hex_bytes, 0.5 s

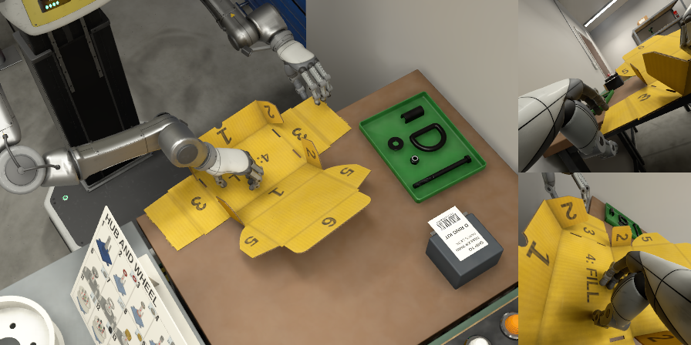R -140 1627 1007, 1 100 0, 99 -1 17, 47, tips 13 19 133, 25 81 135, 7 84 135, -11 84 132. L 47 1630 1253, 33 78 -53, -53 62 58, 60, tips 12 -13 134, 25 -88 135, 7 -89 135, -11 -89 131. Base. Camera 1646, -4 85 53, 100 5 0

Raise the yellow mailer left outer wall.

80080080080080080088B8008008008008008008008008008008008007FA71C9488008008006C8800800800800800800800800800800800800800800800
